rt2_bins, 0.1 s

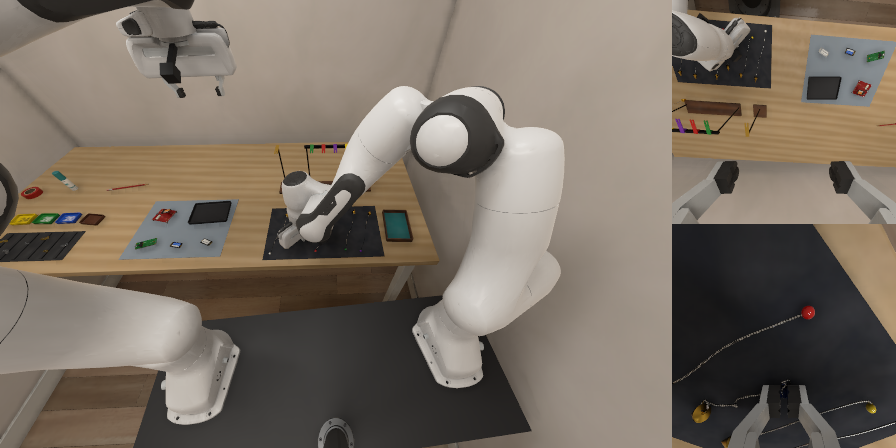R 411 54 15, 0 -1 -100, -64 76 0, 6. L 532 258 483, 0 0 -100, 0 100 0, 80. Camera -89 -8 706, 62 -7 -78, -10 -99 0

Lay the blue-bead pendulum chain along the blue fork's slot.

0 130 127 137 128 128 124 243 128 128 128 128 128 128 0
